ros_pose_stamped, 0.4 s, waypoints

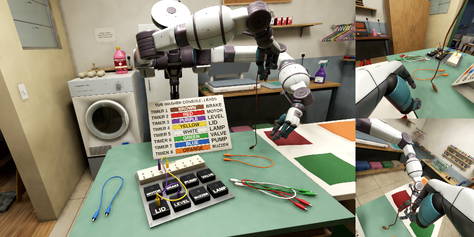R 640 339 393, -4 -2 -100, -41 91 0, 0, tips 23 43 153, 26 69 155, 8 56 79. L 602 443 75, -19 -55 -81, -95 32 0, 17, tips 21 -32 153, 23 -85 154, 9 -54 93. Base. Camera 1442 -127 536, -93 8 -35, 11 99 -7
right_pose: {position: {x: 0.6400, y: 0.3386, z: 0.3930}, orientation: {x: 0.212, y: -0.977, z: 0.006, w: 0.020}}
right_gripper: {position: 0.0000}
right_thumb: {thumb_x: 0.0231, thumb_y: 0.0432, thumb_z: 0.1531}
right_index: {index_x: 0.0257, index_y: 0.0693, index_z: 0.1552}
right_middle: {middle_x: 0.0084, middle_y: 0.0562, middle_z: 0.0785}
left_pose: {position: {x: 0.6023, y: 0.4431, z: 0.0745}, orientation: {x: 0.555, y: -0.774, z: 0.177, w: 0.249}}
left_gripper: {position: 0.0174}
left_thumb: {thumb_x: 0.0213, thumb_y: -0.0317, thumb_z: 0.1532}
left_index: {index_x: 0.0230, index_y: -0.0845, index_z: 0.1544}
left_middle: {middle_x: 0.0086, middle_y: -0.0544, middle_z: 0.0933}
base: {forward: 0.0000, left: 0.0000, turn_left: 0.000}

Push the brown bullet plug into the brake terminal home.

right_pose: {position: {x: 0.6409, y: 0.3383, z: 0.3919}, orientation: {x: 0.212, y: -0.977, z: 0.006, w: 0.021}}
right_thumb: {thumb_x: 0.0260, thumb_y: 0.0641, thumb_z: 0.1461}
right_index: {index_x: 0.0283, index_y: 0.0484, index_z: 0.1466}
right_middle: {middle_x: 0.0084, middle_y: 0.0562, middle_z: 0.0784}
left_pose: {position: {x: 0.6305, y: 0.3938, z: 0.0602}, orientation: {x: 0.342, y: -0.854, z: 0.139, w: 0.366}}
left_gripper: {position: 0.0176}
left_thumb: {thumb_x: 0.0211, thumb_y: -0.0315, thumb_z: 0.1532}
left_index: {index_x: 0.0228, index_y: -0.0842, index_z: 0.1545}
left_middle: {middle_x: 0.0086, middle_y: -0.0544, middle_z: 0.0929}
base: {forward: -0.0001, left: 0.0000, turn_left: 0.000}
